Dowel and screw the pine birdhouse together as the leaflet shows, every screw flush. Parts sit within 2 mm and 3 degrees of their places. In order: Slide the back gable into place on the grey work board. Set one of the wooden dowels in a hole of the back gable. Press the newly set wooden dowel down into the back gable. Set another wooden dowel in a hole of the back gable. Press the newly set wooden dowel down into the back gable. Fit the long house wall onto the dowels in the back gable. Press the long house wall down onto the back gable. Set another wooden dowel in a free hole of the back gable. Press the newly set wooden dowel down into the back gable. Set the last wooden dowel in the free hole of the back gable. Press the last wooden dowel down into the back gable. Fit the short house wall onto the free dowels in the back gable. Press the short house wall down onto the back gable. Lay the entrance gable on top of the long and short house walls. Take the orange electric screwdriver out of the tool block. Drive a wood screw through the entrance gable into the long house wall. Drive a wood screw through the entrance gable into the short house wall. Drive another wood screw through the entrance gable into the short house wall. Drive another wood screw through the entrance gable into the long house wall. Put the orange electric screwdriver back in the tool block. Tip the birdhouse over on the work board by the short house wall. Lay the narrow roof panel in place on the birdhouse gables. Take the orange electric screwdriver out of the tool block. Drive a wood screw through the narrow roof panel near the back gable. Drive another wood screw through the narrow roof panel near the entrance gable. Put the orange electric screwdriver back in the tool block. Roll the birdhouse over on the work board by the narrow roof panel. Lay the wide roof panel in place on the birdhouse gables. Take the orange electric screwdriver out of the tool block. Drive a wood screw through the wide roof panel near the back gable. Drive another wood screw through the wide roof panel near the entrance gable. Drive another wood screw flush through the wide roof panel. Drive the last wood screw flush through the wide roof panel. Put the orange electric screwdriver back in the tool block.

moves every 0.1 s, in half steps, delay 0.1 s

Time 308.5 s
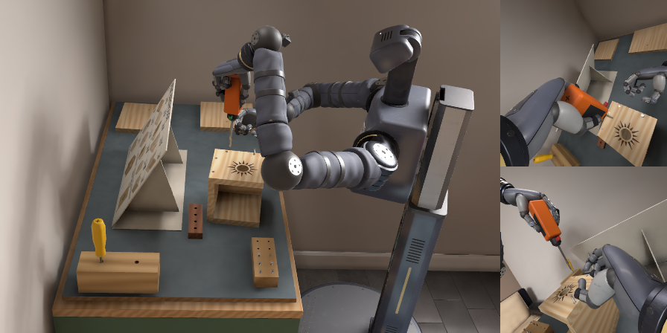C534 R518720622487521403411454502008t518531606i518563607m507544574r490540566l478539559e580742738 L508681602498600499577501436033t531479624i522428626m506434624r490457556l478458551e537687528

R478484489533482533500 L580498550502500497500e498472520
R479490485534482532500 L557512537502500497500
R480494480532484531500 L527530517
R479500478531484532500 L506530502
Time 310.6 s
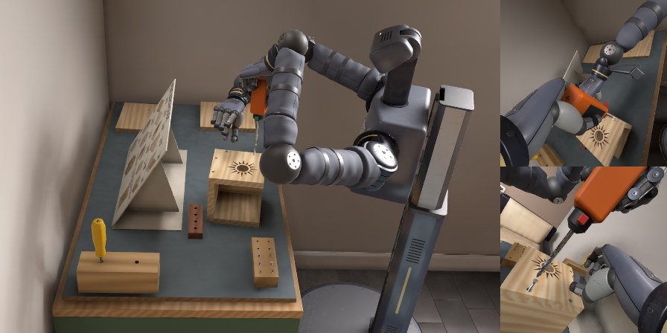C534 R504720609481577439478436426009t539540609i516584617m505546593r490538574l478539562e562693721 L523686612500600501577500436033t531479624i522428626m506434624r490457556l478458551e536685531

Rt498550468i509532482m501585484r494597499l479578515
Rt491530478l486562490
Rt494511490i502500500m500512489l496525486
Rt498493506i494477518m499480513r500496503l500505496
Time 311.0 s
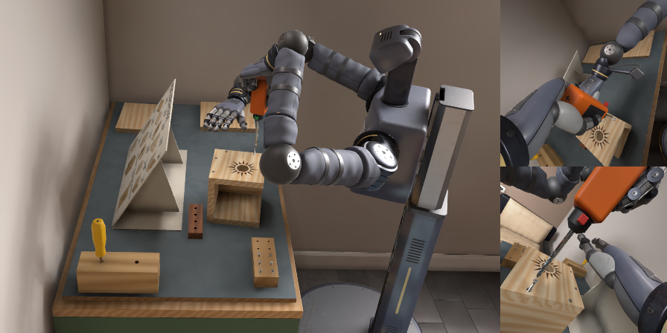C534 R504720609481577439478436426030t562601575i525641600m504650606r483639603l459612595e562693721 L523686612500600501577500436033t531479624i522428626m506434624r490457556l478458551e536685531

Rt495478514i491446529m499431520r502456521l503480511
Rt483465515i492420522m501400489r505411505l511440508
Rt470456504i498427508m503418459r507409466l517424479
Rt469462497i500456498m502458451r506441450l514443459
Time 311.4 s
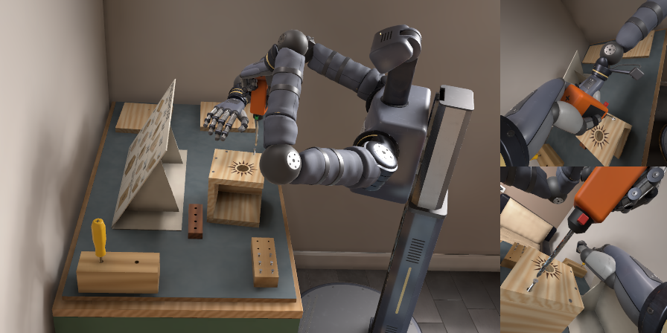C534 R504720609481577439478436427000t553584587i517593627m504586623r484599620l463595602e562693721 L523686612500600501577500436033t531479624i522428626m506434624r490457556l478458551e536685531

Rt478475493i501482496l509478461
Rt490489497
Rt495497496r500499494
R501508498t498498498r500500495
